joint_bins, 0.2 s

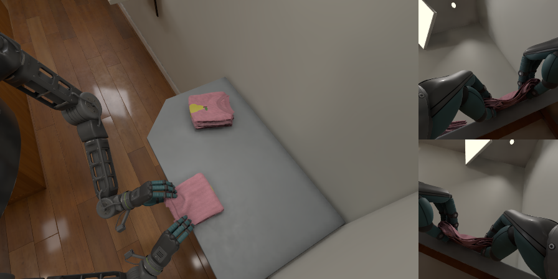R joints -24 0 10 91 138 -58 -128, 422 -191 19, 79 53 -30, 31 6 95, 5, tips 15 32 125, 21 54 126, 4 52 127, -13 54 122. L joints 26 6 -101 73 -83 -93 122, 404 -96 17, 94 -16 -30, -31 -5 -95, 7, tips 15 -31 125, 21 -54 126, 4 -52 127, -13 -53 122. Torso joints 374. Base. Camera 421 -390 816, 18 50 -85, 95 -30 2

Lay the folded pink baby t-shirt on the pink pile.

128 128 128 129 128 129 129 0 128 131 128 128 125 127 128 127 127 128 125 128 128 128 128 130 128 128 127 0 129 125 128 128 131 127 128 129 127 128 130 128 128 128 128 128
